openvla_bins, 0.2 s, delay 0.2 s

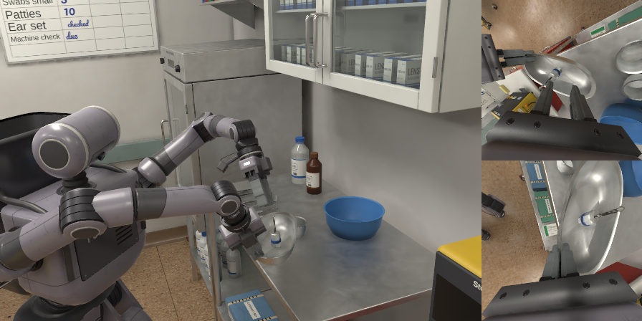R 38 227 1062, 35 70 62, 86 -50 8, 7. L 67 112 1168, 29 93 -20, 39 7 92, 34. Camera 1558, -6 -94 -33

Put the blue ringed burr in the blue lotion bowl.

128 128 128 128 128 128 16 128 128 121 134 153 116 92
